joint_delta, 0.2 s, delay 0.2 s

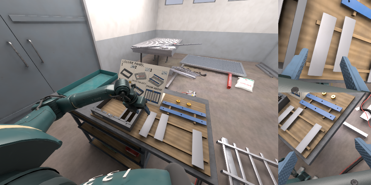R joints -8 55 51 123 -81 100 -19, 348 -391 289, 53 48 -70, 64 -77 -4, 110. L joints 55 48 -60 118 -113 76 59, 449 121 132, 27 -37 -89, -10 -93 35, 62. Torso joints 458. Base. Camera 111 28 540, 75 26 -61, 32 -95 0

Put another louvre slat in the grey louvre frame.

R500499500500500500499500 L557273367449331672651500 B500500500
